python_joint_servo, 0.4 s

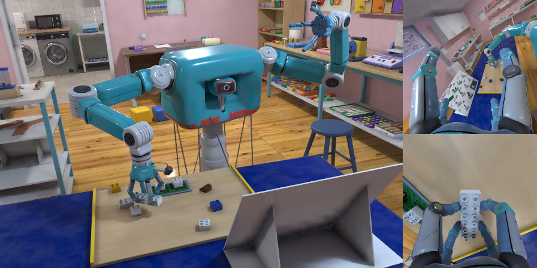R joints 32 87 -39 103 -93 78 -61, 399 -496 72, 0 1 -100, -10 -99 -1, 41, tips 0 -27 122, 28 0 122, 0 27 122, -28 0 122. L joints 52 54 10 117 -62 67 -87, 390 187 518, 19 -98 -7, -96 -20 21, 126, tips 0 73 123, 73 0 123, 0 -73 123, -73 0 123. Torso joints 356. Base. Camera 1319 -800 658, -81 45 -37, 51 86 -6
right.servo_j([0.567, 1.524, -0.684, 1.791, -1.615, 1.369, -1.062])
right.gripper.move(0.041)
right.move_thumb(0.000, -0.027, 0.122)
right.move_index(0.028, 0.000, 0.122)
right.move_middle(0.000, 0.027, 0.122)
right.move_ring(-0.028, 0.000, 0.122)
left.servo_j([0.916, 0.939, 0.180, 2.035, -1.091, 1.165, -1.519])
left.gripper.move(0.126)
left.move_thumb(0.000, 0.073, 0.123)
left.move_index(0.073, 0.000, 0.123)
left.move_middle(0.000, -0.073, 0.123)
left.move_ring(-0.073, 0.000, 0.123)
torso.move(0.356)
base.move(0.000, 0.000, 0.000)

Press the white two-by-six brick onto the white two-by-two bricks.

right.servo_j([0.520, 1.599, -0.667, 2.062, -1.621, 1.339, -1.125])
right.gripper.move(0.026)
right.move_thumb(0.000, -0.013, 0.116)
right.move_index(0.006, 0.000, 0.112)
right.move_middle(0.000, 0.007, 0.113)
right.move_ring(-0.006, 0.000, 0.113)
